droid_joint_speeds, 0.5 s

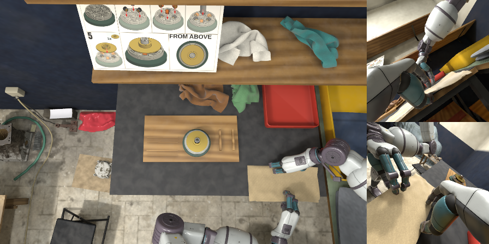R joints 94 40 -85 96 106 -63 -63, 644 -43 28, -1 0 -100, -33 94 1, 55, tips 21 21 153, 30 95 154, 5 96 154. L joints 57 29 -93 124 -60 -91 87, 513 -71 21, 78 -5 -62, -62 4 -79, 21, tips 22 -37 153, 30 -76 155, 6 -80 154. Torso joints 452. Base. Camera 458 383 1209, 25 5 -97, 19 -98 0

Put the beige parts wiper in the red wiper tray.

[0.00, 0.00, 0.00, 0.00, 0.00, 0.00, 0.00, 0.55, 0.000, 0.000, 0.000, 0.000, 0.000, 0.000, 0.000, 0.000, 0.000, -0.02, 0.00, -0.01, -0.01, -0.02, 0.00, 0.01, 0.95, 0.001, -0.012, 0.000, 0.000, 0.016, 0.000, 0.000, 0.012, 0.000, 0.000, 0.000, 0.000, 0.000]
